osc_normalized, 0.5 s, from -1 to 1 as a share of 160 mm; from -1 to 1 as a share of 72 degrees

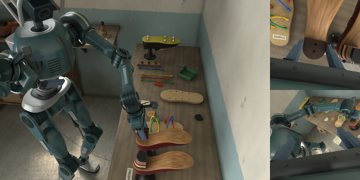R 306 -251 1344, 13 86 -50, 89 -32 -33, 110. L 574 -63 962, 29 10 -95, 33 -95 0, 58. Base. Camera 832 -713 1809, -32 69 -65, 90 43 0

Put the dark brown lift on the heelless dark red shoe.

[0.000, 0.000, 0.000, 0.000, 0.000, 0.000, -1.00, 0.001, -0.001, -0.231, 0.000, 0.000, 0.000, 0.12, 0.000, 0.000, 0.000]
